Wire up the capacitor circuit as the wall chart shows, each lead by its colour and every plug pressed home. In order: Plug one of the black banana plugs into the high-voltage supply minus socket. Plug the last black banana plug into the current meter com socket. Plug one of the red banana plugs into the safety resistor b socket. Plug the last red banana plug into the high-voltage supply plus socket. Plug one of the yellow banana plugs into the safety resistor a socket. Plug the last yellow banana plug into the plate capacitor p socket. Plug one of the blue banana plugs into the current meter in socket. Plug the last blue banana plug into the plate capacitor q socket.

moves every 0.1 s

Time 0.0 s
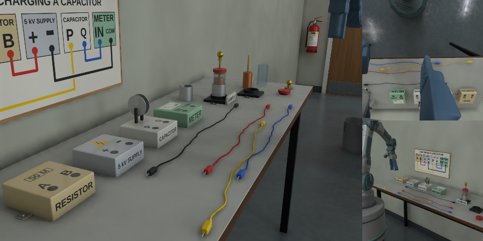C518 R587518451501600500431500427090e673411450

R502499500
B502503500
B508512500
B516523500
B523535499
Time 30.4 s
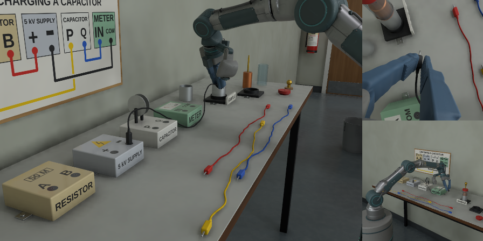C518 R540573581523590536553519417010e593503492

R485489486495513517500
R485489485495512517500
R486490485495512516500
R486490485494512516500
R486491484494512516500
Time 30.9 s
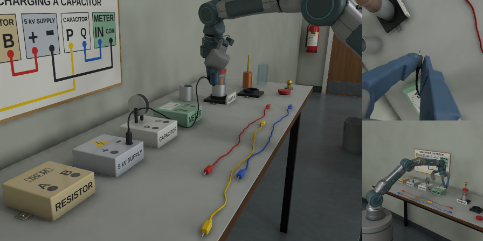C518 R532569574504597525527523406010e597499491

R486490484494512517500
R487491483495513517500
R487491483495513517500
R486493482495512516500
R486494482495512516500
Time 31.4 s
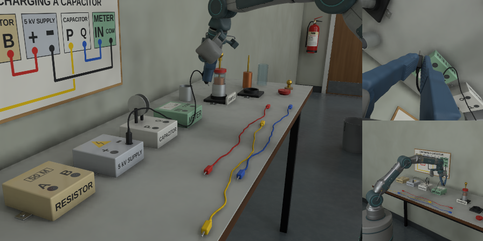C518 R525565566481597518499518402010e603491487

R487495481495512516500
R488497481495512517500
R488500482494512517500
R489505484494512517500
R489508486495512516500
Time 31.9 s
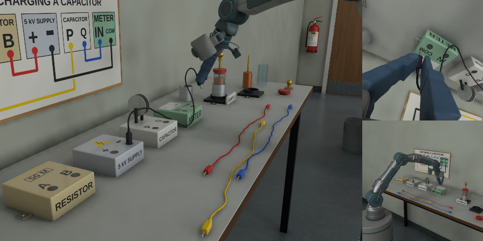C518 R518565558459590515474505403010e609484481

R491512488495512516500
R493515491495511516500
R496517495496510514500
R498516497497508510500
R499513498498505506500
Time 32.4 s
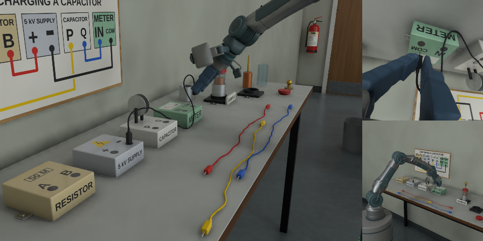C518 R515573554441579519457490410010e612481479

R500510498
hold
R501501499
hold
hold
R499499500
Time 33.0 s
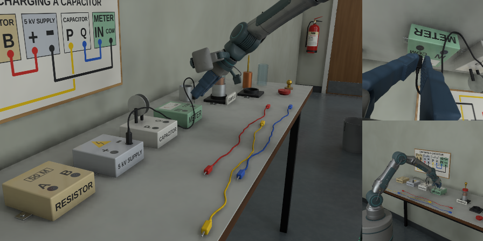C518 R515576554440578519456488411010e612482480

R497500500
R496501501
R498503500
R500504500
R501504499
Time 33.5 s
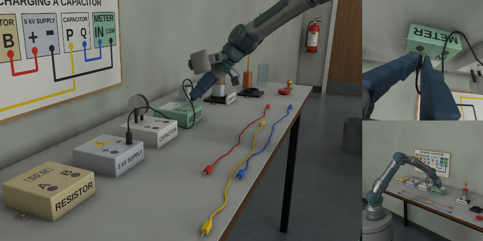C518 R513578554440578519456488411010e610483481

R501504499
R501505499
R500505499
R500505500
R500505499
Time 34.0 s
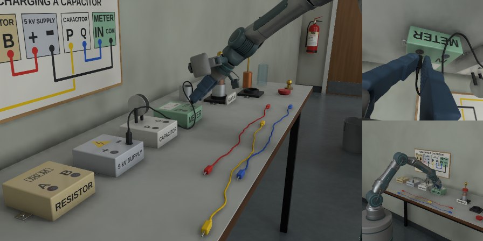C518 R513580554440578519456488411010e610484481

R500507499
R500508499
R501507499
R501509499
R501511500
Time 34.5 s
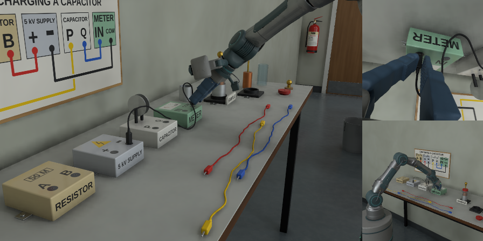C518 R513582554439577520456488411010e609484482

R500513500
R500511500
R500513500
R500516500
R500500500500500500500
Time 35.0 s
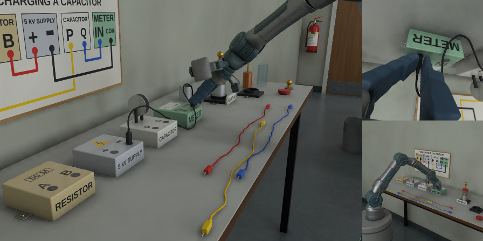C518 R513582554438576520456488411010e609485482

R500500500499500499500
hold
hold
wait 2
R501498499
R501496499
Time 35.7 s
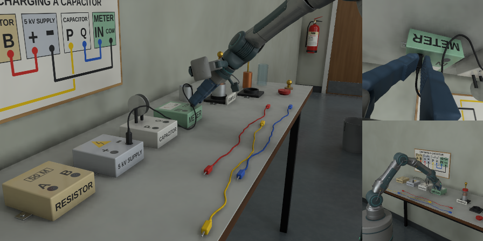C518 R513582555439577519456488411010e609484482

hold
hold
R501498499500500500500
R501500499500500500513
hold
hold
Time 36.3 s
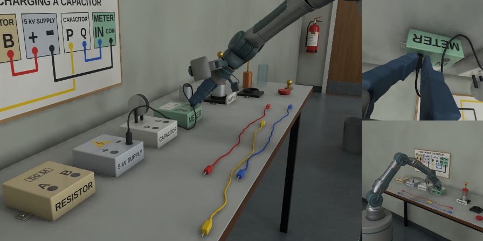C518 R513582554440577519456488411018e609484482

R500500500
R501500500
R502498499
R503495497
R507489495
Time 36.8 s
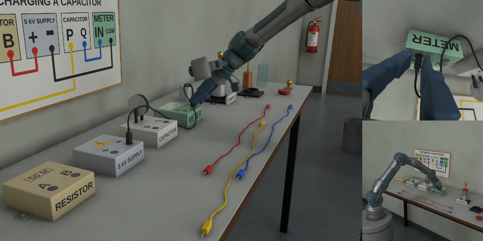C518 R513582554440577519456488411023e610484482

R511483492
R517477489498501499500
R520473485496503498500
R521473479493505497500
R518476472490507496500
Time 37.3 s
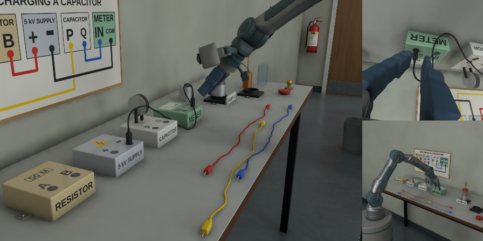C518 R521571548442579518453484413023e617477474

R513483467486509494500
R509488464484511493500
R505493462483511493500
R503495460483511493500
R502498460483511493500
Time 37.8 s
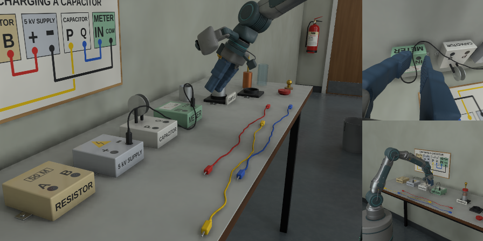C518 R525566531452588505436470429023e620473467

R501499460483511493500
R500500459483511493500
R499501459484511493500
R498502460484511493500
R498503460483511494500
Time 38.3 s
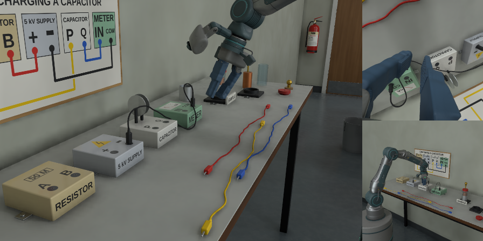C518 R525567511463592489420462454023e619472463

R498503461483511494500
R498504461483510494500
R497504461483510494500
R497505461483511494500
R497505461484511494500
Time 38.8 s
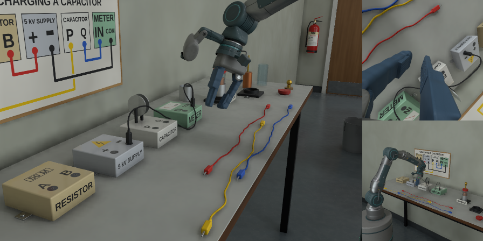C518 R523569491469590469409462482023e616473462

R497505461484511494500
R496506461483511494500
R496508462483511494500
R496509463483511494500
R497509463483511494500
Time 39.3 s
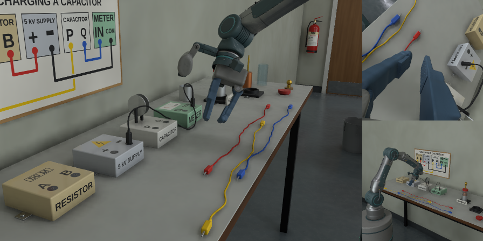C518 R521573472470582451405471510023e612474461

R497511464483511494500
R497514465484511494500
R496518469484510494500
R497520473485510494500
R498522480487508495500
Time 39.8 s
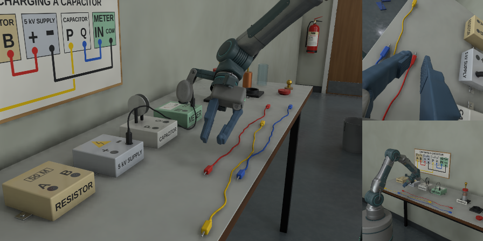C518 R518581456468569436407488534023e605478462

R499521486490507497500
R500517492494504498500
R501511496497502499500
hold
R502501500
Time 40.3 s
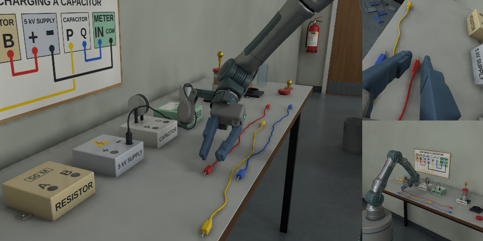C518 R518589452466564431409495541023e600481464

hold
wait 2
R501499500
R501501500
R501503500
R501504500500501501500
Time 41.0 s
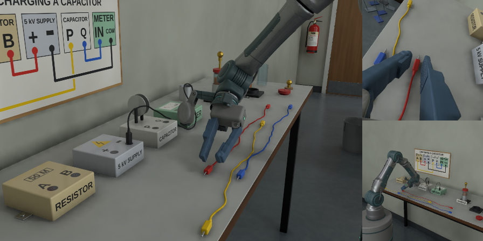C518 R518590452466564431409495541023e600482464

R501503500
R501503500
R501504500501501500500
R501505500
R501504500
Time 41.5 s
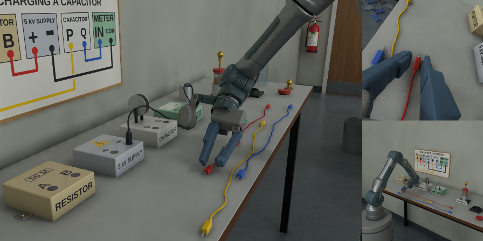C518 R518593452464564432410494542023e599482465

R501504500
R501504500
R502504500
R501503500
R501503500
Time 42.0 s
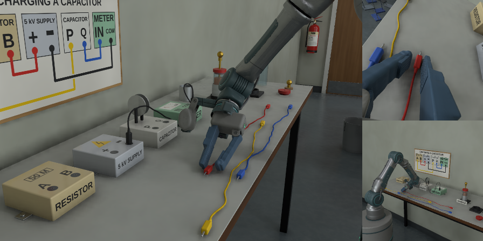C518 R518595452464564432410494542023e598484465

R501499500
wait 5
R501499500500500500477
hold
hold
hold
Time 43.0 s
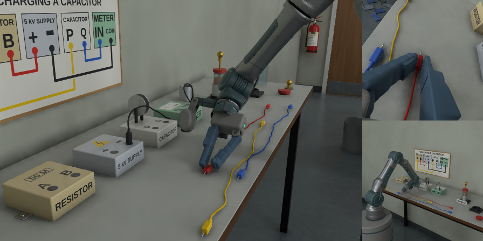C518 R518595452465564432410495542011e598484465

hold
hold
hold
R501496500
R501491499
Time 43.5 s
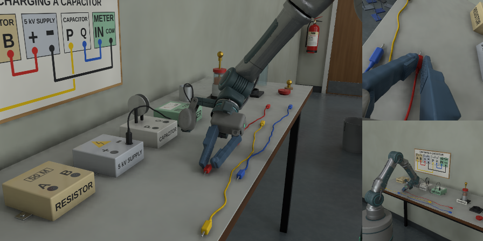C518 R518595452464564432410495542010e598483465

R501484499
R502478499
R501481500
hold
R501497500
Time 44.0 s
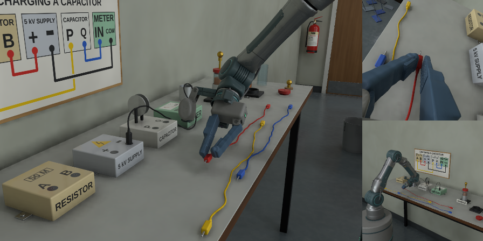C518 R518588452465564432410495542010e602480463

hold
hold
hold
R499494499501499501500
R498488498502498501500
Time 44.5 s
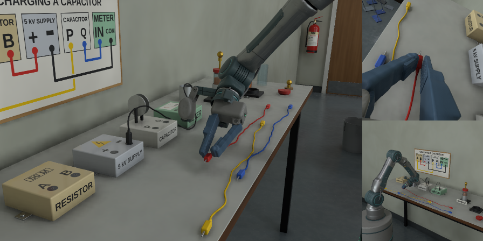C518 R517587452465565432409494542010e602480463

R494481496505495503500
R491478494509493504500
R486478492512490506500
R483479491514489507500
R480483490515488507500
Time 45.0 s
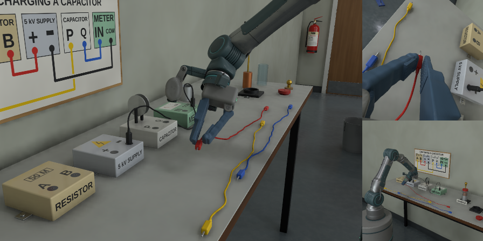C518 R511577448469573440405480525010e604477457

R479484489515488507500
R478486489515488508500
R478487489515488508500
R478488489515488508500
R477489488515488508500
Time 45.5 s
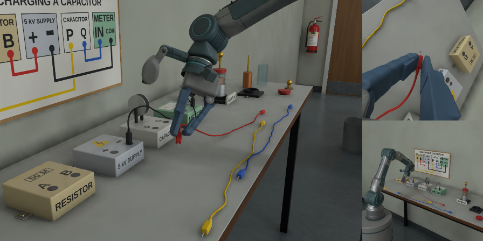C518 R499572443470584454406465497010e602477450

R476489488515488508500
R476490488515488508500
R476490488515489508500
R476491488515489508500
R476490488515488508500
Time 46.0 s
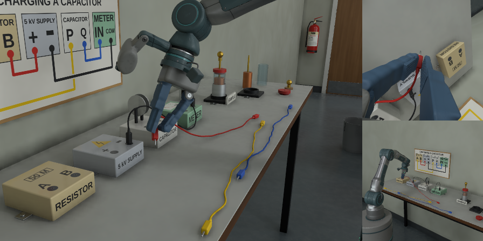C518 R487568437467590471415458468010e598479444

R476491488515488507500
R476492488515488507500
R475493488515488508500
R475493488516488508500
R475494488516488508500
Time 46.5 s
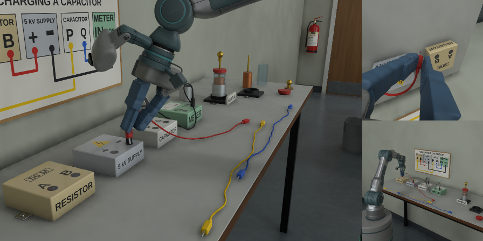C518 R473565431461591487430462440010e592482438

R475495487515488508500
R474496487515488508500
R474497488515488508500
R475499487515488508500
R476502488515488508500
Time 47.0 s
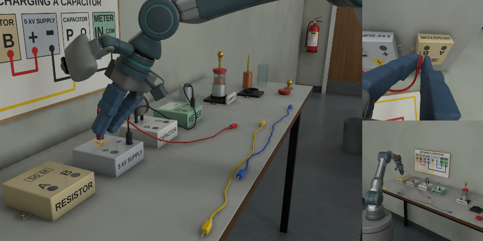C518 R460564424451587501450473418010e586488431

R477505488515488508500
R479510489515488508500
R482515491514488508500
R488519493512490507500
R493519496509492505500
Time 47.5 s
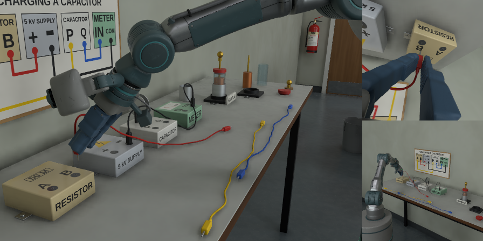C518 R450572420440579510470489405010e580493426

R497515498506496503500
R499510500503498501500
hold
hold
R502498500
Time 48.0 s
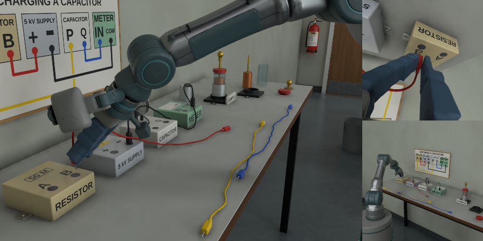C518 R450576420438578512473493404010e579495425

hold
hold
hold
hold
R502497501
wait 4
R501500499
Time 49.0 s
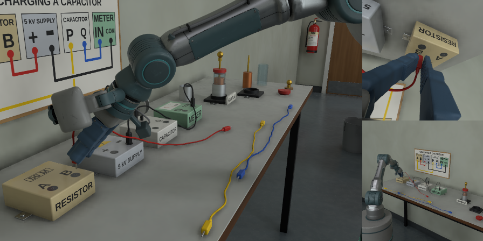C518 R450576420439578512472493404010e579495425

R500501499
R500503499
R500504500
R501504500
R501504500
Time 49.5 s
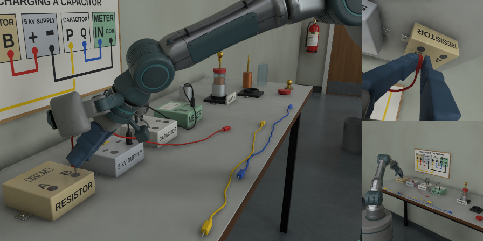C518 R449578420439578512472493404010e578496425

R502504500
R502505500
R502505500
R502506500
R502506500
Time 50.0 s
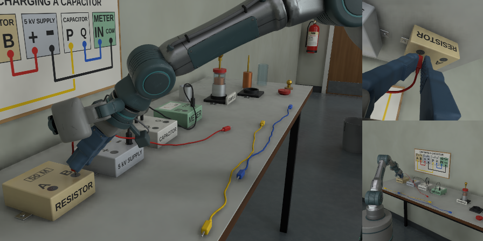C518 R449580419438577512473492404010e578496425

R502508500
R502507500
R502509501
R502511501500500499500
R502512501
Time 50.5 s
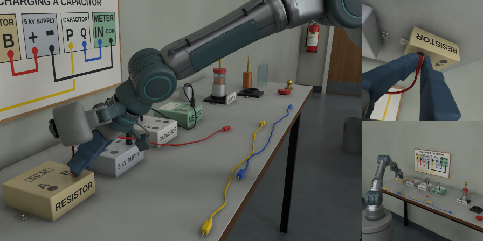C518 R449582419437577512473492404010e577497425

R501514501
R502512501
R502515501
R501517501
R501499500500500500500
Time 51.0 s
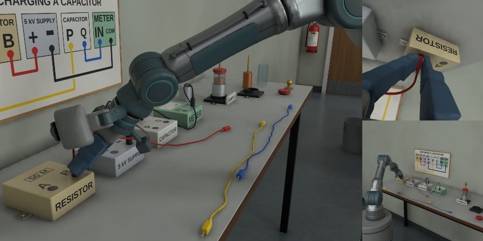C518 R449583419436576512473492404010e577497425

R501499500500500498500
hold
hold
hold
hold
R502498501
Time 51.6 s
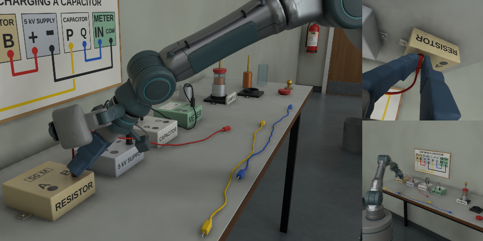C518 R449583419438577512473493404010e577497425

R502496501499500499500
hold
R502496501500500500500
hold
hold
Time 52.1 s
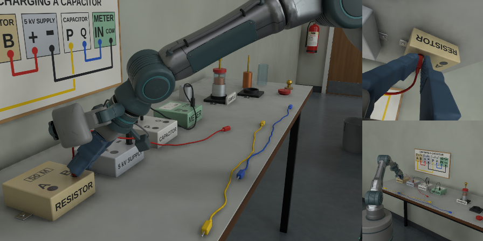C518 R449583419438578511473492404010e577497425

R502498500
R502500500500500500513
hold
hold
hold
hold
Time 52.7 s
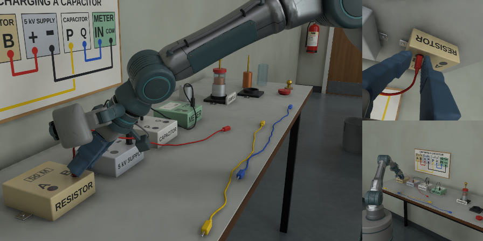C518 R449583419438578511473492404023e577497425

R502498500
R503496499
R507490497
R512483496
R520476497501500499500
R526473502501499497500
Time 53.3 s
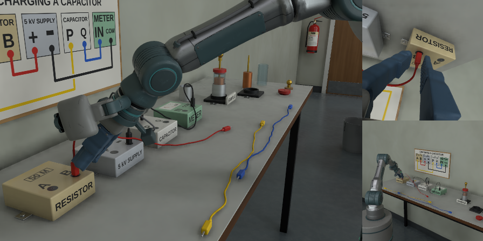C518 R453578418439578511473493404023e581492425

R533472510502496494500
R537475519503494490500
R539481527504492486500
R538487532504491483500
R537493537504491482500
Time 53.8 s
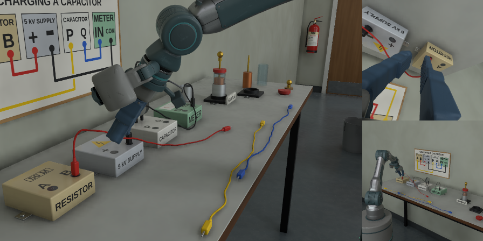C518 R470567428452587510483502401023e592482430

R536495539504491482500
R536497541505490483500
R535499542505490483500
R535501543505490482500
R534501543505491482500
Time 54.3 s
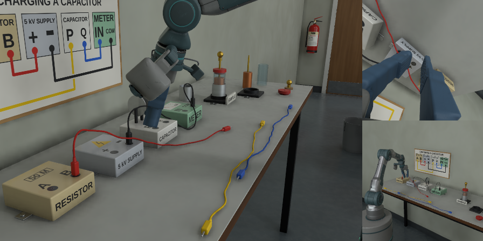C518 R487567448476597511502512401023e595480438

R534502543505491482500
R534502543505490482500
R533503544505490482500
R533503545505491482500
R532504545505491482500
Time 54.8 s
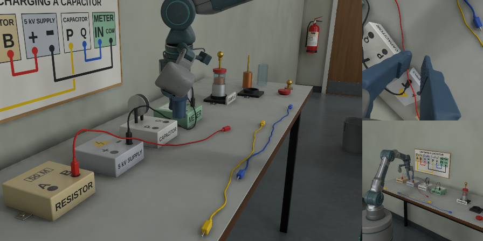C518 R503568469503599517523516404023e593482445

R532504544505490482500
R532505544505490482500
R532506545505490483500
R532506545505490483500
R532506545506491482500
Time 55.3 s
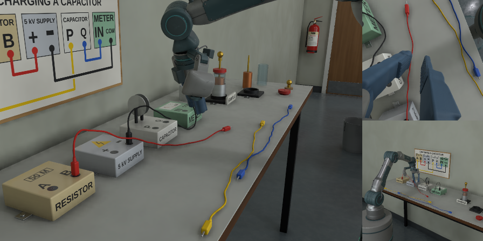C518 R518571491527593527544513411023e590485451

R531508544506491482500
R530509544505490482500
R530511544505490483500
R530513544505490483500
R528517541506490483500
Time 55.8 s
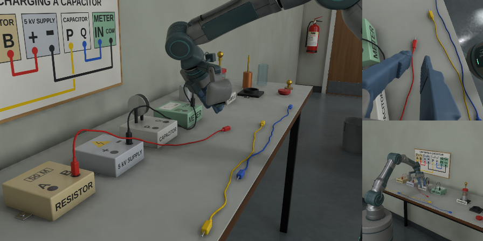C518 R533576512546579540561505421023e587490458

R525521538505490483500
R520524530505492486500
R516525523504494489500
R510520513502496493500
R505513506501498497500
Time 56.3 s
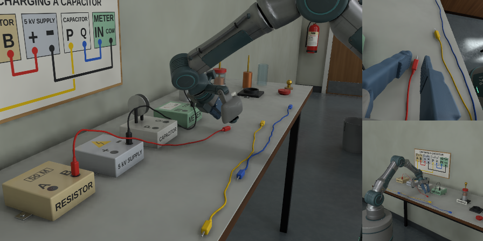C518 R542588526557565551570495429023e582496463

R502506502
hold
hold
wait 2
R502501501500499500500
R502503501
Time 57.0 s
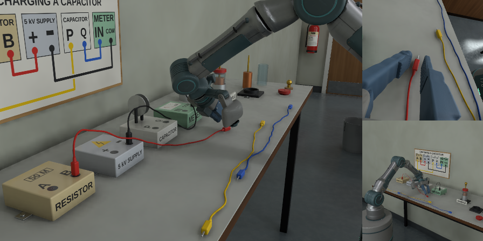C518 R542590526556565552571495429023e581497464

R502504501
R501503501500499500500
R501503501
R502504500
R502505500
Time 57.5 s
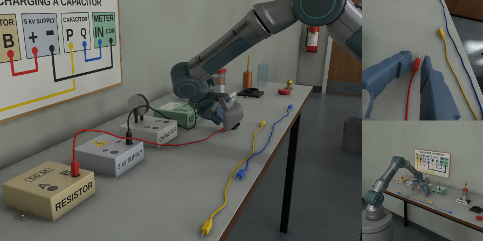C518 R542592527556564552571495430023e580498464

R501505500
R501505500
R501504500
R502503500
R501503500
